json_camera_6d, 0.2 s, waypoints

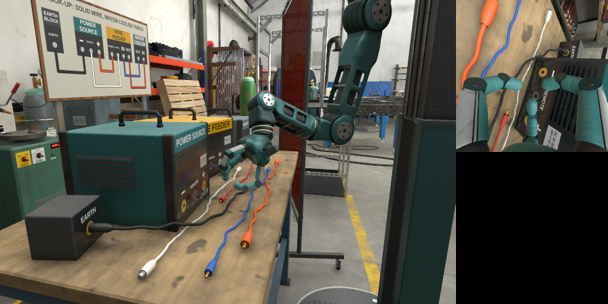R -3 78 756, -66 72 -21, -75 -62 21, 37, tips 0 -26 136, 23 13 136, -23 13 136. Base. Camera 344, -1 -98 -22
{"arm": {"position": [-0.003, 0.078, 0.756], "rotation": [-0.025, -0.294, -0.955, -0.753, -0.623, 0.211], "gripper": 0.037, "thumb": [0.000, -0.026, 0.136], "index": [0.023, 0.013, 0.136], "middle": [-0.023, 0.013, 0.136]}, "base": [0.000, 0.000, 0.000]}

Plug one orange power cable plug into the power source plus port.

{"arm": {"position": [0.027, 0.098, 0.710], "rotation": [0.206, -0.231, -0.951, -0.837, -0.544, -0.049], "gripper": 0.036, "thumb": [0.000, -0.026, 0.136], "index": [0.024, 0.014, 0.136], "middle": [-0.023, 0.013, 0.136]}, "base": [0.000, 0.000, -0.001]}
